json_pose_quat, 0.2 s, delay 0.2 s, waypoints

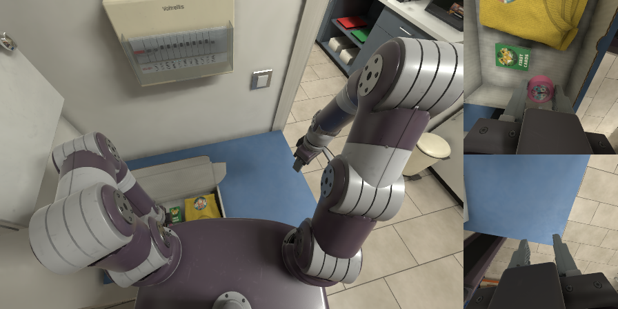R 360 -253 288, 0 0 -100, 60 -80 0, 40. L 184 262 88, 0 0 -100, -97 -26 0, 42. Base. Head 0 58. Camera 10 0 913, 53 0 -85, 0 -100 0
{"right": {"position": [0.360, -0.253, 0.288], "rotation": [0.000, 0.948, 0.318, 0.000], "gripper": 0.040}, "left": {"position": [0.184, 0.262, 0.088], "rotation": [0.000, -0.792, 0.610, 0.001], "gripper": 0.042}, "base": [0.000, 0.000, 0.000], "head": [0.000, 1.012]}

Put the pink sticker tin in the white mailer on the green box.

{"right": {"rotation": [-0.002, 0.946, 0.324, 0.001]}, "left": {"position": [0.175, 0.260, 0.037], "rotation": [0.000, -0.793, 0.609, -0.003], "gripper": 0.036}}
